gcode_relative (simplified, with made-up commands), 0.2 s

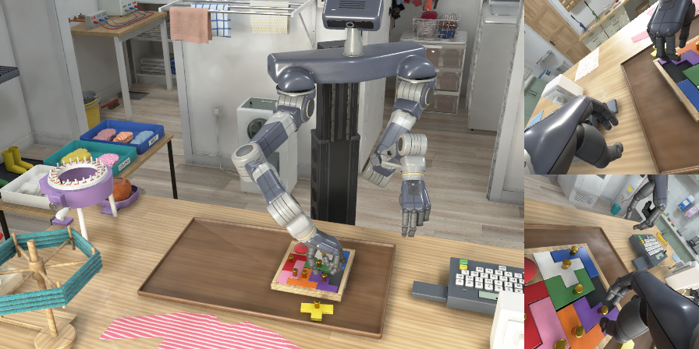R 592 -274 62, 5 -2 -100, 1 100 -2, 29, tips 15 25 124, 23 69 125, 6 69 125, -10 40 65, -21 40 59. L 541 -17 118, 0 0 -100, -96 29 0, 28, tips 14 -25 124, 24 -68 125, 7 -68 125, -10 -40 66, -22 -39 59. Base. Camera 1776 -676 999, -87 18 -46, 21 98 -3

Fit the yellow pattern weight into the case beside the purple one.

T1 G91 G1 X4.9 Y-3.0 Z15.4 A0.0 B0.0 C-8.3 S28.9
